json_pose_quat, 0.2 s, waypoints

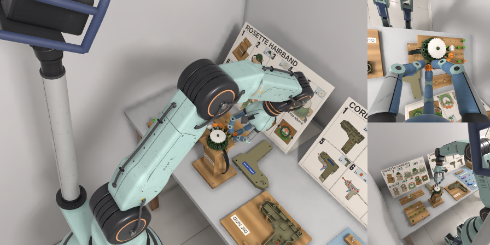R 415 79 1014, -44 36 -82, 51 86 10, 15, tips 0 -16 146, 13 7 146, -13 8 146. Base. Camera -145 -451 1959, 36 53 -76, 83 -56 0
{"arm": {"position": [0.415, 0.079, 1.014], "rotation": [0.271, -0.237, -0.925, -0.124], "gripper": 0.015, "thumb": [0.000, -0.016, 0.146], "index": [0.013, 0.007, 0.146], "middle": [-0.013, 0.008, 0.146]}, "base": [0.000, 0.000, 0.000]}

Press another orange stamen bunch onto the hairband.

{"arm": {"position": [0.411, 0.081, 1.009], "rotation": [0.249, -0.241, -0.930, -0.122], "gripper": 0.011, "thumb": [0.000, -0.015, 0.145], "index": [0.011, 0.006, 0.145], "middle": [-0.011, 0.007, 0.145]}}
